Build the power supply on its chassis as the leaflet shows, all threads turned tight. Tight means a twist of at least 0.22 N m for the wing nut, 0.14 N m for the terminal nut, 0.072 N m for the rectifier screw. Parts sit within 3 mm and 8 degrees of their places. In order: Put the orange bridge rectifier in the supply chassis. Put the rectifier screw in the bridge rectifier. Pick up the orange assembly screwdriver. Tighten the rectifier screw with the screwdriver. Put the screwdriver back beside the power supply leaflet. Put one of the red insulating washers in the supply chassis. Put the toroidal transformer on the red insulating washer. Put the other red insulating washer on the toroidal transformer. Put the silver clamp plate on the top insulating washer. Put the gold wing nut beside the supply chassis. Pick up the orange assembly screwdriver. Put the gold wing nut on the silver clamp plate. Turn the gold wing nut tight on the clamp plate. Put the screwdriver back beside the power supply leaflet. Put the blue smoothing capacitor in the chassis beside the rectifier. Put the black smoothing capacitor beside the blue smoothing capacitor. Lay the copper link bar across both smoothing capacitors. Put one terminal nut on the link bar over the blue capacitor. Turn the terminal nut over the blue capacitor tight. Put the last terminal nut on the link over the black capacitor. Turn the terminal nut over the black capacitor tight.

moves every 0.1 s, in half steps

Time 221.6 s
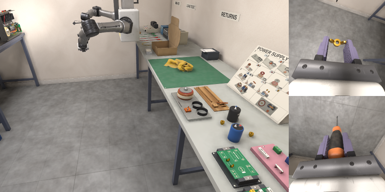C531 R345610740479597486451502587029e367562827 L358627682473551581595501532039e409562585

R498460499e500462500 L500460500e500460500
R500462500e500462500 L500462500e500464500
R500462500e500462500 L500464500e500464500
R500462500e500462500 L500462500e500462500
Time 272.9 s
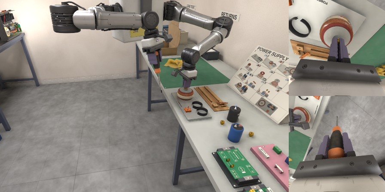C531 R516576450520597486438501422029e427527438 L563624481500600500475500597003e619553535

L501500498500618500500
L501500498500618500500
L501500498500618500500
L501500498500618500500
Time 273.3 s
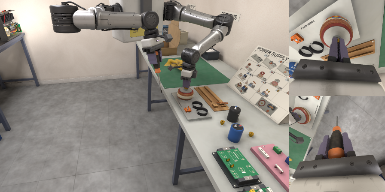C531 R516576450521597486438501422029e427527438 L563624481500600500555500583003e619549533

L501500498500618500500e497478492
L501500498500606500500
L501500498500582500500
L501500498500566500500
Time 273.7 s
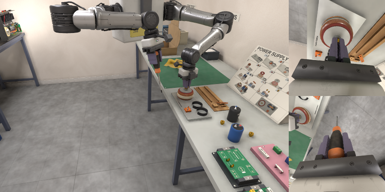C531 R516576450521597486438501422029e427527438 L563624481500600500595500531003e618546532

L501500498500562500500
L501500498500550500500
L499500497500528500500
hold
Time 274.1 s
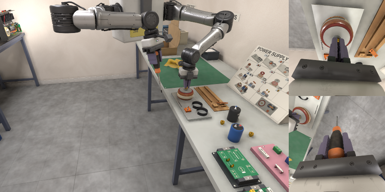C531 R516576450521597486438502422029e427527438 L563624481500600500600500506004e618545532

hold
hold
L499500497500504500510
hold
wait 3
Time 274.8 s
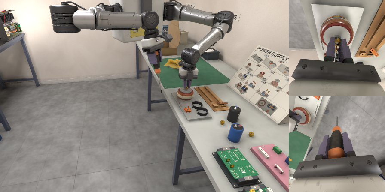C531 R516576450521597486438501422029e427527438 L563624481500600500600500505014e618545531

hold
hold
hold
L500476500496494503532
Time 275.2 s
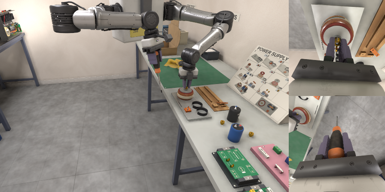C531 R516576450521597486438501422029e427527438 L563624481500600500600500504014e618545531

L504450500491482505500
L515428501476456513500
R504500502500498500500 L527420504463432522500
R522502510499484502500 L537426511458416533500
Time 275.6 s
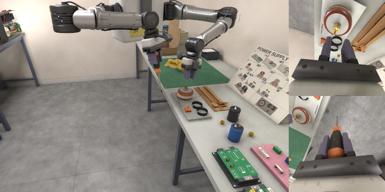C531 R517576450521597486439501421029e427527438 L566609481492598479592515537032e626540541

R548502520496466503500 L544438514460414543500e560510621
R577504529493438506500 L548452516463416551500
R594504535490414506500 L550458515464420558500
R596504536489400504500 L551464518465424565500
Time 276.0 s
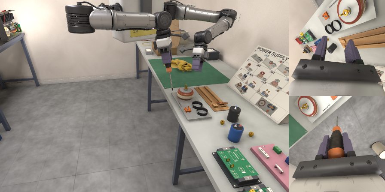C531 R533577456522597491483495402029e442527436 L576599484480582447544556570046e637545567

R591504536490396502500e586498501 L553466518469430571500
R583506535488394501500 L552470520470436579500
R580504531486394498500 L555472519472442584500
R576504531485392495500 L556474522474448589500
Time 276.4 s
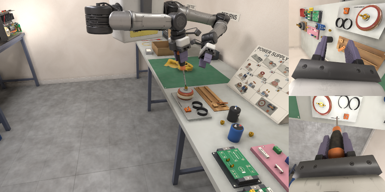C531 R550578463525597501554487417029e459528436 L587593488471554421475575561046e638555594

R574502530486394493500 L560472524476456593500
R574502530485394491500 L565472526476466597500
R575504529484394488500 L569472528479474596500
R575504529483394483500e562516518 L567476527481482582500e496474542
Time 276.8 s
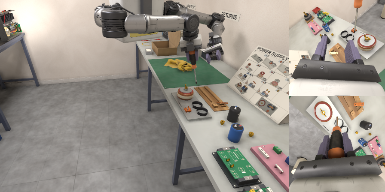C531 R565579469527596510595475479029e473531439 L600587494466519408420545539046e636557612

R574502530483396483500 L560480524485488566500
R576502531483396481500 L543492520489496546500
R580504533482396478500 L531500514494498531500
R588504535481396474500 L516502508497500516500
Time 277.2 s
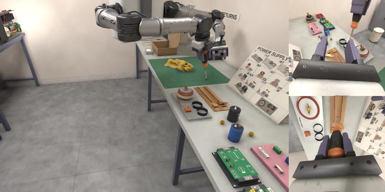C531 R582579476530593520579464550029e487536444 L609585498466503406408522534046e636553616

R592504534480400473500
R588504535483414474500
R579504530486432478500
R558502523490454484500
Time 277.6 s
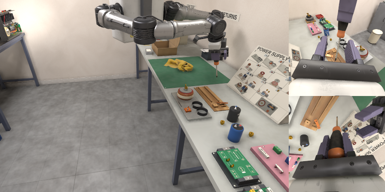C531 R599580482531591527533463587029e503541454 L609585498465502406408521534046e636553616

R537500515494474490500
R517500506497488496500
hold
hold
hold
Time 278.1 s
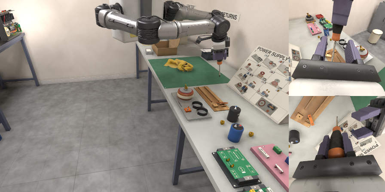C531 R602580484531591528525464590029e507541457 L609585498465502406408521534046e636553616

B503499497
B514494490
B529488479
B543483469
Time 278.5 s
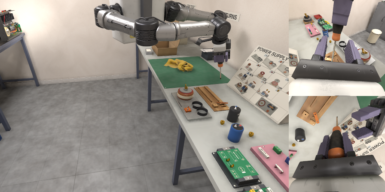C531 R600581472532591527528464589029e505541451 L607585486462502408410521538046e638553606

B552481463
B556481461
B553483463
B545487468
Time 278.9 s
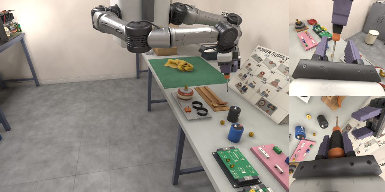C531 R594580437535591523538464585029e497541428 L603585450452502412414521547046e646553568

B531492478
B515497489
R501502507
hold
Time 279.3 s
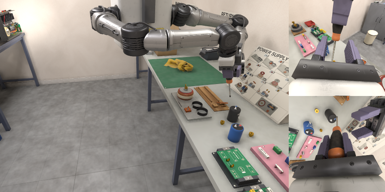C531 R593580429536591522540464584029e494541419 L601585441449502414416521550046e648553552

hold
hold
hold
hold
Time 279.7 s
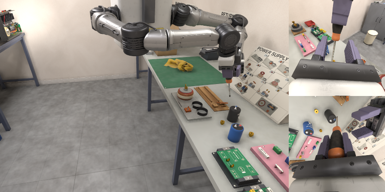C531 R592580429536591522540464584029e494541420 L601585442450502414416521550046e648553553

L491502482
L480502462
L473502450
L472502451
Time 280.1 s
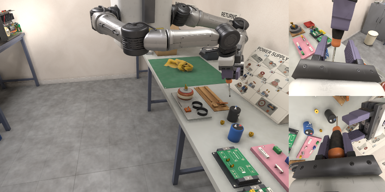C531 R592580429536591522540464584029e494541419 L597586434449502414416521550046e648556547

L478502461
L484500473
hold
L497500496
